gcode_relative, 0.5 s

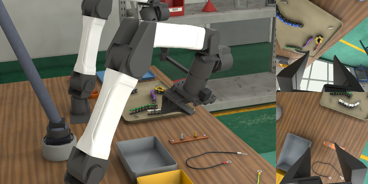R 330 0 921, -24 30 -92, 74 67 2, 75. L 362 470 920, 22 -43 -88, 90 44 2, 75. Camera 98 -1217 1422, 10 93 -35, 99 -12 -3

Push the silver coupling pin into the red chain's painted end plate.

M2
